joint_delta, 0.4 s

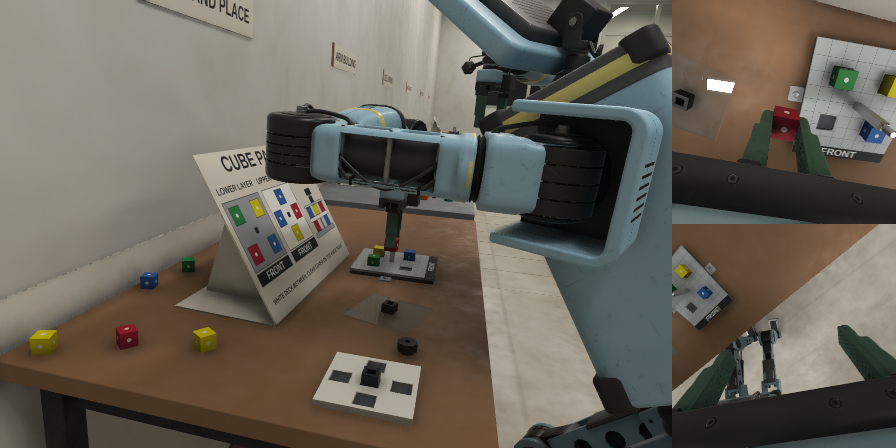R joints 154 57 -81 112 -58 115 -117, 393 -286 332, 0 0 -100, 0 -100 0, 110. L joints 124 27 -89 118 92 -92 113, 414 75 94, 2 2 -100, 37 -93 -1, 24. Torso joints 329. Base. Camera -92 866 352, 62 -75 -24, -76 -65 5

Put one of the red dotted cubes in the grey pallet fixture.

R499500499501500498501500 L480375472407464532565477 B500500500
